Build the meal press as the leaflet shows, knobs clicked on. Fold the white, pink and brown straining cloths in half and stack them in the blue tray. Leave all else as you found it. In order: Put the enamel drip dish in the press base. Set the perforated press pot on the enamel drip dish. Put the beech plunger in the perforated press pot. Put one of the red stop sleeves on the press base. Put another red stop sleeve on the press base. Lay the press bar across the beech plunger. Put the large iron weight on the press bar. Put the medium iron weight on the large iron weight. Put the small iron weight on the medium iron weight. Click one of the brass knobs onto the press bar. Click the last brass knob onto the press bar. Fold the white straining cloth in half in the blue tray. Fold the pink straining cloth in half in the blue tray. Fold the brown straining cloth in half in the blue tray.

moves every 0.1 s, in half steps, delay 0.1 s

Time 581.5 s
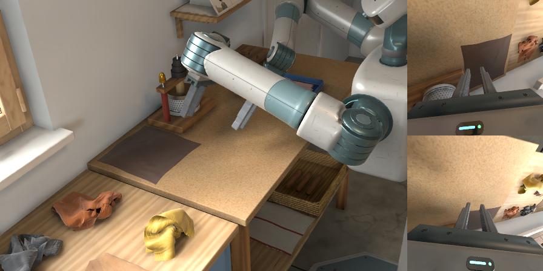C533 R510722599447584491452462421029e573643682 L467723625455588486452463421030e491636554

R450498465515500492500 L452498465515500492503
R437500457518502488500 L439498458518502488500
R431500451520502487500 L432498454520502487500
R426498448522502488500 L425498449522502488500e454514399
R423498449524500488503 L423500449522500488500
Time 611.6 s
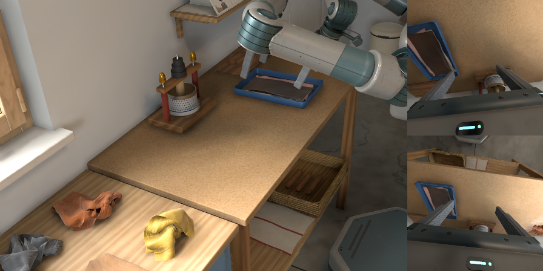C533 R570698633466591523445501416128e601619700 L528699659474595517446500416128e528627565

hold
hold
hold
hold
hold
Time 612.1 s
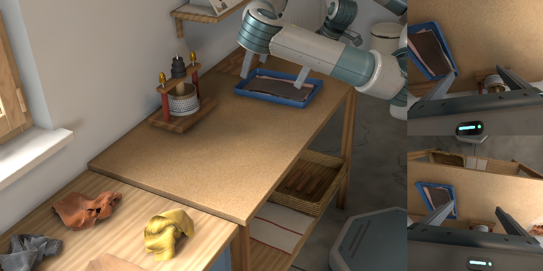C533 R570698633466591523446501416128e601619700 L528699659474595517446500416128e528627565

done
